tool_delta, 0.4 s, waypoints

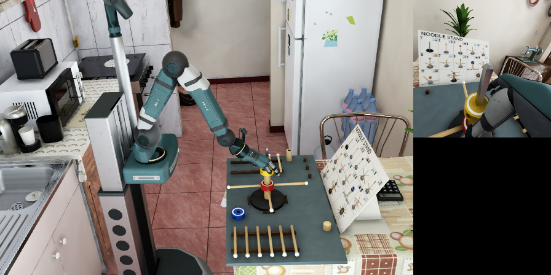R 175 1010 1459, 34 88 34, 73 -2 -68, 71, tips 15 -12 123, 15 105 124, 7 43 74. Base. Camera 1192, -4 50 87, 100 8 0

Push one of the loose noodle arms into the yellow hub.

R461505467498504518476t500516499i500482496m500499499 B500500500
